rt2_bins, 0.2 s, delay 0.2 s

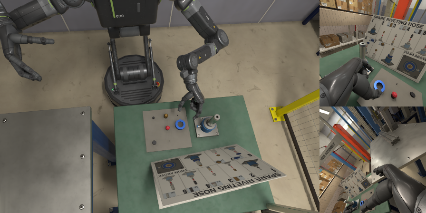R 431 -285 386, 35 91 -24, 91 -39 -13, 96, tips 15 -12 123, 21 106 124, 4 106 125, -13 107 122, -28 104 102. L 581 199 95, 55 -45 -70, -64 -77 -1, 39, tips 15 -10 125, 15 -84 126, 7 -44 74, -10 -40 66, -21 -39 59. Base. Camera 825 -33 911, -33 13 -93, 17 98 7

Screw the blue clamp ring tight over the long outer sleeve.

0 128 128 128 128 128 128 0 128 128 128 128 128 128 128 128 128 128 128 128 128 128 128 128 127 122 128 128 128 151 128 128 128 128 128 128 128 128 128 128 128 128 128 128 128 128 128 128
